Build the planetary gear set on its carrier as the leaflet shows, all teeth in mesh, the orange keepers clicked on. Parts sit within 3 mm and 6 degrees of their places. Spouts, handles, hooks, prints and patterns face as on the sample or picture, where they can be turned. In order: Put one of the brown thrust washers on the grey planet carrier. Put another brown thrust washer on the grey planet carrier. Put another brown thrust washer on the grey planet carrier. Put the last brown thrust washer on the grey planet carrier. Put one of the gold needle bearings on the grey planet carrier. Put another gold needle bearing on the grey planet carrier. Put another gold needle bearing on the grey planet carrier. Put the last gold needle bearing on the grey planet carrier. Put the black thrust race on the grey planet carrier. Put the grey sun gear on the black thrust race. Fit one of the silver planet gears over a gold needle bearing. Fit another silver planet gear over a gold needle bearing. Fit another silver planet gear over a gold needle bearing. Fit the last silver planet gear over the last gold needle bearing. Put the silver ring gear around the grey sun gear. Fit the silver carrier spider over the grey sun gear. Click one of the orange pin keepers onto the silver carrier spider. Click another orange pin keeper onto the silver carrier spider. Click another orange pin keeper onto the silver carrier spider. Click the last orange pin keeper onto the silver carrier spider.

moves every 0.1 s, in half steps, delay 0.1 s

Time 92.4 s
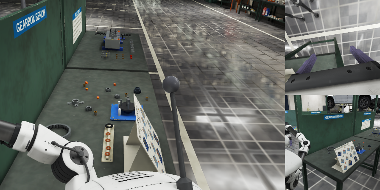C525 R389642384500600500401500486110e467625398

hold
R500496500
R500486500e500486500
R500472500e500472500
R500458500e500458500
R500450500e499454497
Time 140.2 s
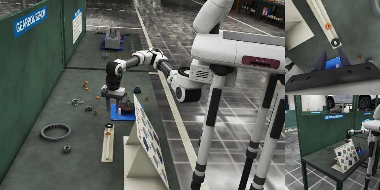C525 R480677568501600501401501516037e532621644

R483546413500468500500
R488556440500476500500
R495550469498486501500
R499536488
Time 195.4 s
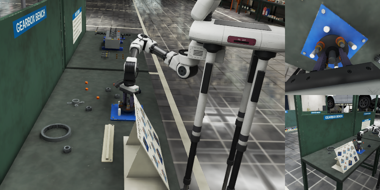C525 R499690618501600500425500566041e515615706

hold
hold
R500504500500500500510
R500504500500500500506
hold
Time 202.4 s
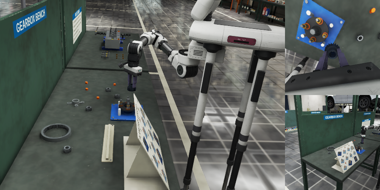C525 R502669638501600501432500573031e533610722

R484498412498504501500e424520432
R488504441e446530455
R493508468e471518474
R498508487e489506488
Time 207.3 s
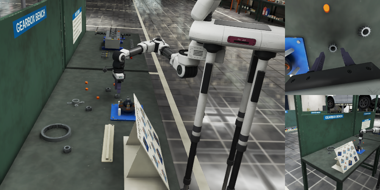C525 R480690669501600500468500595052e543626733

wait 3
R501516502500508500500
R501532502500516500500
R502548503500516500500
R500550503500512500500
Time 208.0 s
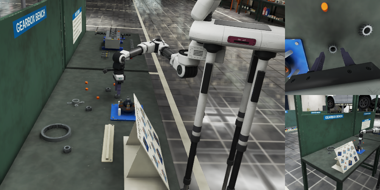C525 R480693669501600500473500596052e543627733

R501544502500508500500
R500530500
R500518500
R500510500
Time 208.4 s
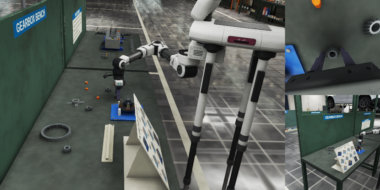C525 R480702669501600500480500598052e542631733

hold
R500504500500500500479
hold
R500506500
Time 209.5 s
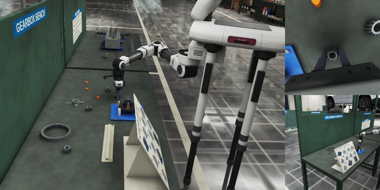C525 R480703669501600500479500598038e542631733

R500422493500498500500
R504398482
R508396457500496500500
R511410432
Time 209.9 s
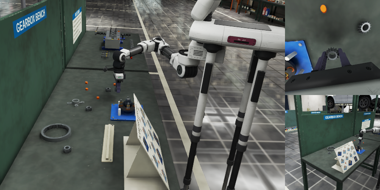C525 R480687667500600500479500598038e543624733

R515438406502496499500
R516460391499496498500
R520480383499494498500
R519492381
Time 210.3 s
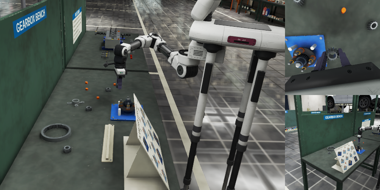C525 R483675648501600500476500597038e534616725

R520498380500496500500
R518504384500496500500e429496425
R516514401
R512526426498498501500
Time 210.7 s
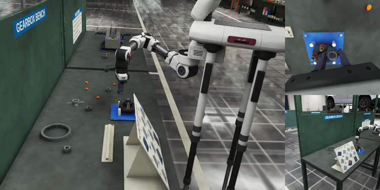C525 R487675625501600501473499596038e520613711

R507532460
R504530485
R500522500
R498512501
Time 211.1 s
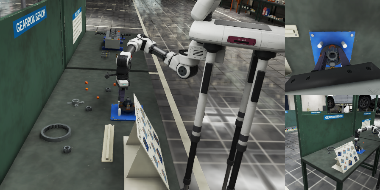C525 R488681618501600500472500596038e514615704

R500504500
R500502500
hold
hold
hold
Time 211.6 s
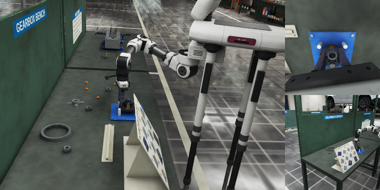C525 R488683618501600500472500596038e513616704

R502502499
R502508499
R502514499
R500518500
R500524500
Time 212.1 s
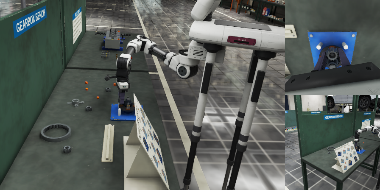C525 R489685618501600500472500596038e513617704

R502528499
R502524499
R500514500
hold
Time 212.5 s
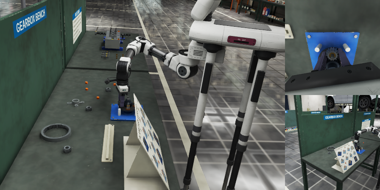C525 R489689617500600500472500596038e512619704

hold
R500508500
hold
R500510500
R501510502
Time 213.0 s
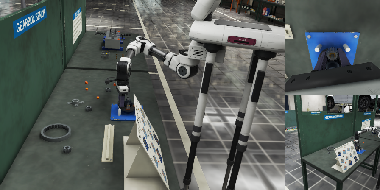C525 R489689617500600500472500596038e512619704

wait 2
R500504500
R500502500502500499510
R500502500502500499505
hold
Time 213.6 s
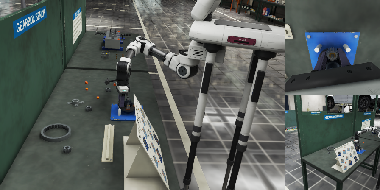C525 R489690617500600500472500596038e512619704

hold
hold
hold
R500496500
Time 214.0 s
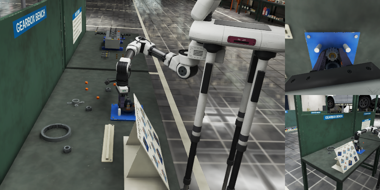C525 R489690617501600501472499596043e512619703

R500480500
R498462501
R488438501
R471428502
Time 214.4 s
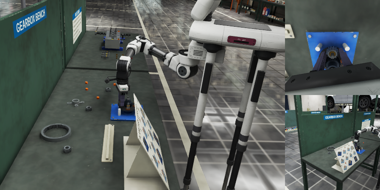C525 R489686617501600501472499596043e513617703

R440444503
R411474504500498500509
R394494505
R389500505500498500500
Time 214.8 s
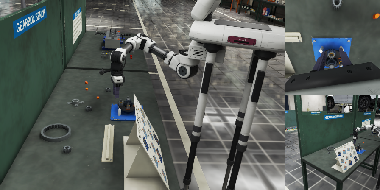C525 R478676618501600501472500596043e512614701

R391506504500498500500
R391512504500496500500
R394526505
R404542505
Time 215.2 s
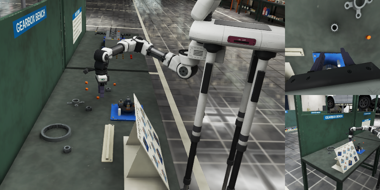C525 R456676619502600500470500595052e506617693

R430554503501498502500
R458558501
R483548500
R494534502
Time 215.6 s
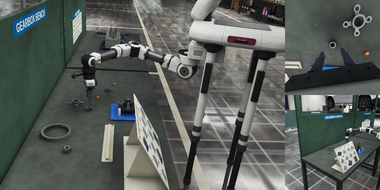C525 R441685619502600501469500595052e502624685

R500518500
R502510499
R500504500
R500502500
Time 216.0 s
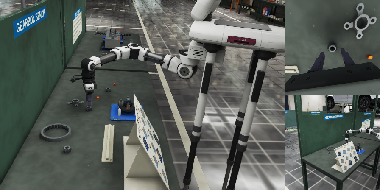C525 R441690619501600501469500595052e501626685

hold
hold
hold
R500516500500490500500
R501532502500480500500
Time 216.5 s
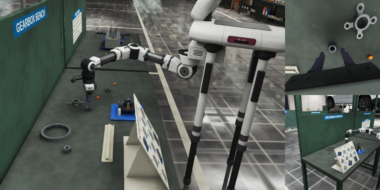C525 R441690619501600501468500595052e501626685

R503546500500478500500
R502548499498482501500
R502544499
R501534502500496500500
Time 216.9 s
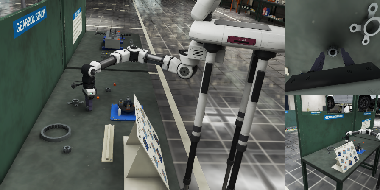C525 R441699619501600500456500590052e501630686

R500520500
R500512500
R500508500500500500480
hold
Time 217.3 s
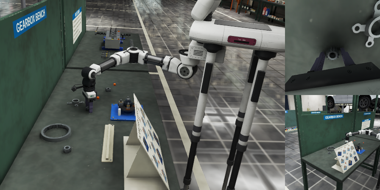C525 R441702619501600500455500589051e501633686

hold
hold
hold
R498508501
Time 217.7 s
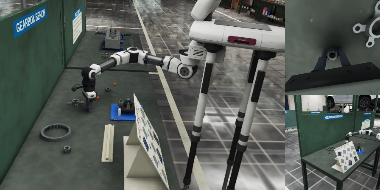C525 R441702619501600500455500589038e501633686

hold
R498508501500500500493
R498508501500500500504
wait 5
R498490501
R498466501
R506430501500502500500
R517404500500504500500e510456510
R537402500500506500500e516454521
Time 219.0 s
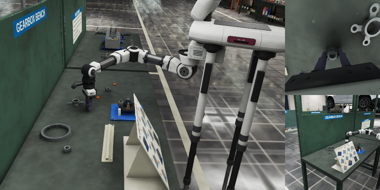C525 R441696619501600500455501589038e501630687

R560414500500506500500
R584434499500508500500
R599450499502508499500
R606470498502508499500
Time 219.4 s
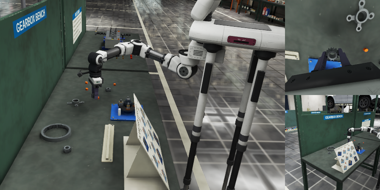C525 R452679619500600500459500591038e506620693

R609484499499508498500
R613494498499508498500
R614496499499508498500
R613498498499508498500
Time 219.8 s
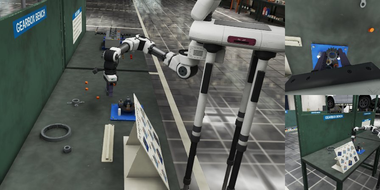C525 R474675619500600500464500593038e512615701

R613500498499508498500
R613502498500508497500
R609506499500506497500
R586518498499504498500
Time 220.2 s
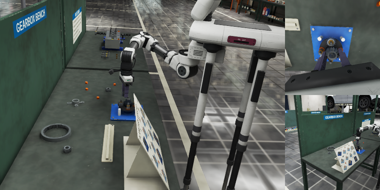C525 R496675619500600500469500595038e518610707

R559530498
R529532498
R510528497
R500518497
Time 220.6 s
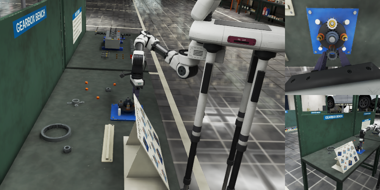C525 R509680619501600500471500596038e519610708

R500512500
Re497508500
hold
hold
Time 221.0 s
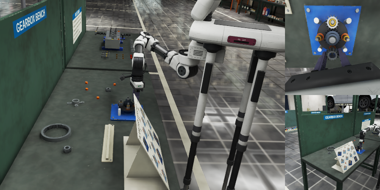C525 R510683619501600500471500596038e518612708

hold
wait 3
R498504501
R498508501500502500500
R500514500
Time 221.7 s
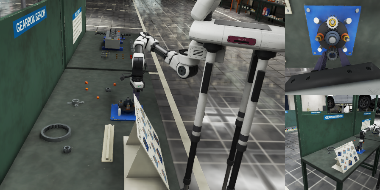C525 R510683619501600500471500596038e518612708

R502518499
R502526499
R500528500
R500522500
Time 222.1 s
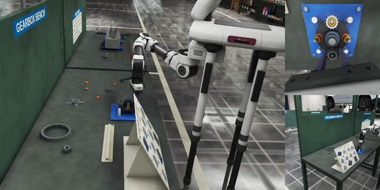C525 R510686619501600500472500596038e517614708

R500514500
hold
hold
R500502500500500500510
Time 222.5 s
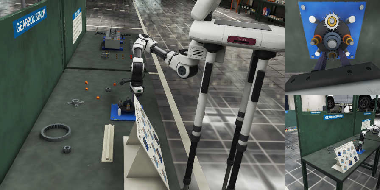C525 R509690619501600500472500596038e516615708

R500502500500500500505
hold
hold
R500496500
R500480500
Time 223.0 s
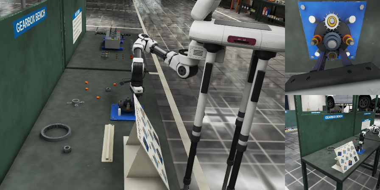C525 R509690619501600500472500596043e516615708

R500458503
R491438514
R480430533
R461446562500498500500
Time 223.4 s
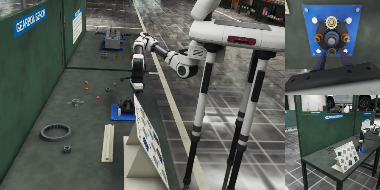C525 R509683620501600500472500596043e519612709

R446472585500496500509e556516561
R439492598500494500500
R437500600502494499500
R439500598503494500500
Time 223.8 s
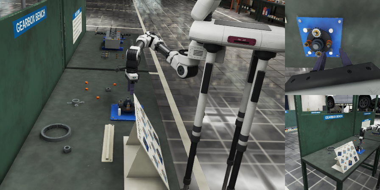C525 R500675635501600500470501595043e529613720

R439502598501494502500
R439500598501494502500
R439500598500494500500
R439500598500494500500
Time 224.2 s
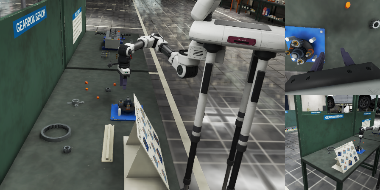C525 R487675654501600500465500594052e539617728

R439502598501494502500
R440506597503494500500
R440512597503492500500
R439522596500494500500
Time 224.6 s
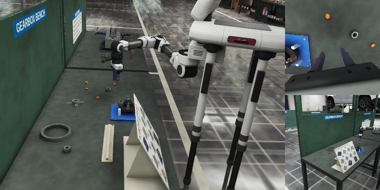C525 R475676674501600500461500592052e544620732

R443532590500494500500
R455546571
R470556547501496502500
R485550524
